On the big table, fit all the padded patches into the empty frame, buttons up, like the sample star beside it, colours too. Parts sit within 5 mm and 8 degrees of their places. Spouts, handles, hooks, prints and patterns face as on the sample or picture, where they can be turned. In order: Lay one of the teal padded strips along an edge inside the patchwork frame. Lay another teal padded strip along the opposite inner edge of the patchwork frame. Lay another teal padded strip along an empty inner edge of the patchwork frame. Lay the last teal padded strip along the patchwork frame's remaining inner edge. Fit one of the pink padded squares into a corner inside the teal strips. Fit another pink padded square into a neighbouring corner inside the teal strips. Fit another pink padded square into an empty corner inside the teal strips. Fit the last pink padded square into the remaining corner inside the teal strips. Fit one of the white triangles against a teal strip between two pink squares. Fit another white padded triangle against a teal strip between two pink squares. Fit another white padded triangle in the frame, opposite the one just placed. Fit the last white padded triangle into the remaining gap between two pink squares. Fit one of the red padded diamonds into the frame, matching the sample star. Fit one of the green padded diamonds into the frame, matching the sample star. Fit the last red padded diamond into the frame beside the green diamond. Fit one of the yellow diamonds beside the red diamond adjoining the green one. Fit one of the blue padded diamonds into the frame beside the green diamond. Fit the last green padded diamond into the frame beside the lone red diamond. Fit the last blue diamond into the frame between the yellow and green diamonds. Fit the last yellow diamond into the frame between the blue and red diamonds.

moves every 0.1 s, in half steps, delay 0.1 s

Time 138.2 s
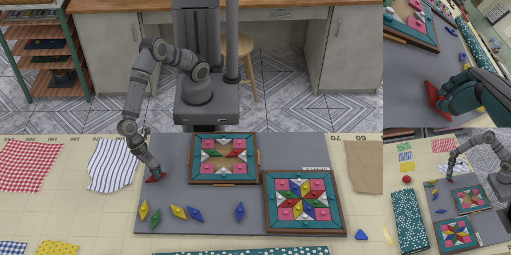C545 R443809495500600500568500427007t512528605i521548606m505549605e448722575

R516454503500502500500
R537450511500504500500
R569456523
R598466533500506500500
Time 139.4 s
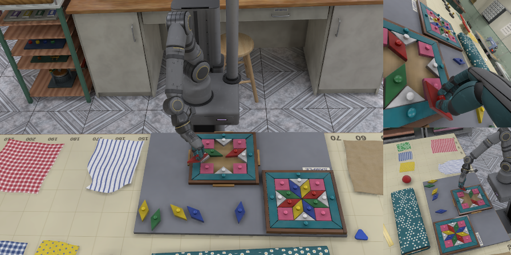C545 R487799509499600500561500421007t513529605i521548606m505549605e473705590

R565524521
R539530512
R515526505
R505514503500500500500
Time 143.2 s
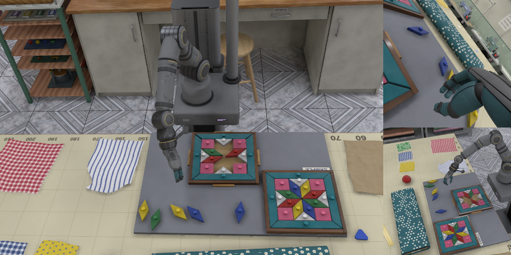C545 R464799484500600501521500402019t513524605i520555606m506555605e468712575

R396506408497528501500
R397508411498530499500
R407510418500528500500
R421512430500526500500
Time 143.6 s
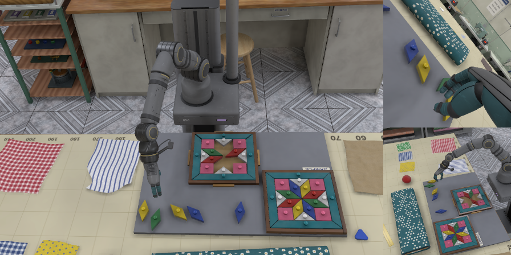C545 R447800469500600500505500400019t513524605i520555606m506555605e464722563

R446522451497520501500
R468530471497514501500
R487526487
hold
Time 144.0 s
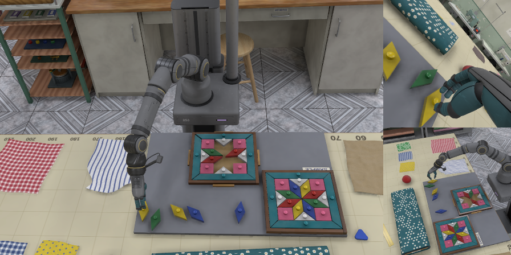C545 R436804459500600500492500400019t513524605i520555606m506555605e462732555

hold
R500500500
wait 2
R499506502
R499514502
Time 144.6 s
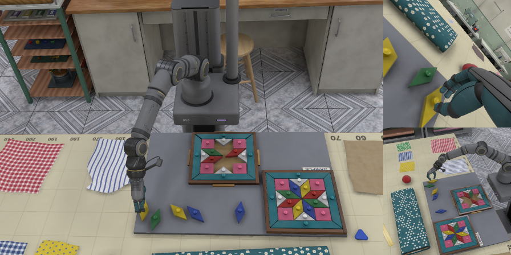C545 R435806458500600500491500400019t513524605i520555606m506555605e462734554

R499522502
R500522500
R500516500
hold
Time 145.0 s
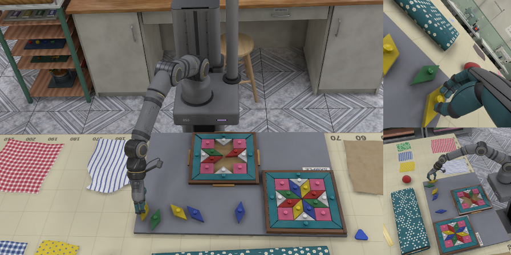C545 R435809459500600500491500400019t513524605i520555606m506555605e462735553

hold
Rt500505500i500495500m500497500
Rt500507500i500493500m500495500
Rt500508500m500495500
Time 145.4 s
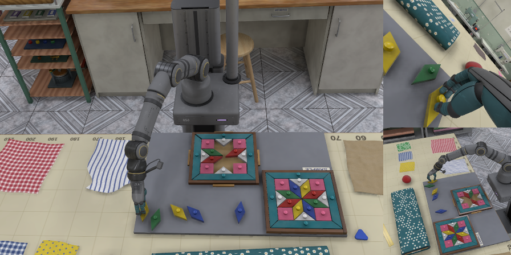C545 R435809459500600500491500400016t513525605i520553606m506554605e461735553

Rt500507499i500493499m500495500
Rt500502499i500498499m500495500
Rt500504499i500497499m500498500
Rt501507498i499496499m500499499
hold
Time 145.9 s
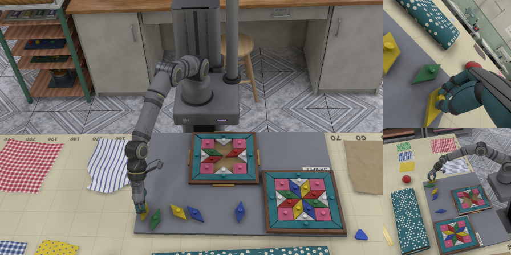C545 R435809459500600500491500400008t513529605i521549606m506549606e461735553

R500498500
R500484500
R502468501
R514454512500504500500
R531450522500508500500
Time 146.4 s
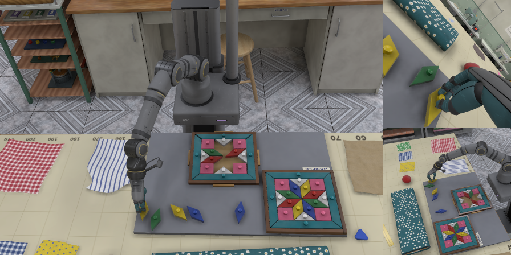C545 R435806459500600500491500400008t513529605i521549606m506550605e462734554

R563456544500512500500
R588466561500516500500
R608478575500516500500
R612486580500518500500
